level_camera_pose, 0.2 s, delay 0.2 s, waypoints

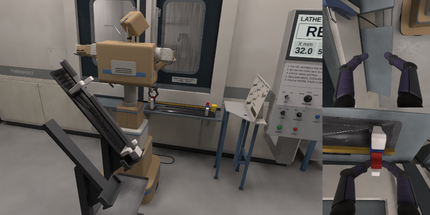R -54 739 1975, 4 95 30, -98 -2 18, 19, tips 0 -18 145, 0 18 146. L -457 630 1993, 23 94 26, -20 31 -93, 39, tips 0 28 146, 0 -27 147. Base. Camera 1525, 2 40 92, 100 -4 0
R487685744504595530402498518019t500500500i500500500 L386658748523594526480531407039t500500500i500500500 B500500500

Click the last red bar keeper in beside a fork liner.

R487688744504595530402498518005t500524489i500465481 L386657748524593526481531407039 B500501500
